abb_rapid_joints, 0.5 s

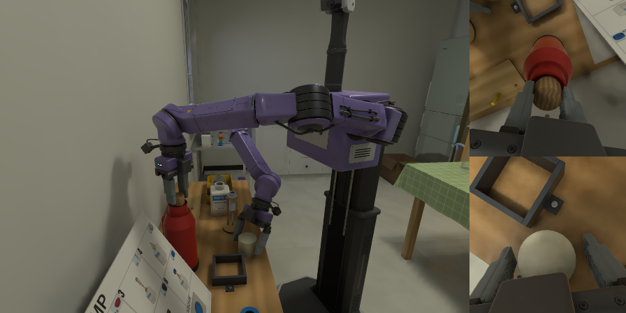R joints 89 -4 55 96 -115 -62 115, 425 114 30, 45 21 -87, 43 -91 0, 91. L joints 106 13 63 54 -34 -97 -168, 635 111 242, 0 0 -100, 80 60 0, 36. Torso joints 810. Base. Camera 694 763 564, -32 -90 -31, -94 34 -1
T_ROB_R: MoveAbsJ [89.2,-3.8,54.5,95.6,-115.1,-62.3,115.1], vmax, fine, tool0;
T_ROB_R: g_MoveTo 91.0;
T_ROB_L: MoveAbsJ [105.6,12.7,62.9,54.3,-34.2,-96.7,-168.0], vmax, fine, tool0;
T_ROB_L: g_MoveTo 36.5;
Set_torso [810.0];
Set_base [0.0,0.0,0.0];

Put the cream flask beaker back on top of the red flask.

T_ROB_R: MoveAbsJ [88.8,-3.9,54.8,94.2,-114.4,-61.6,113.5], vmax, fine, tool0;
T_ROB_R: g_MoveTo 58.0;
T_ROB_L: MoveAbsJ [101.3,10.4,62.8,48.8,-35.7,-95.1,-171.1], vmax, fine, tool0;
T_ROB_L: g_MoveTo 27.3;
Set_torso [808.3];
Set_base [0.1,0.0,0.0];
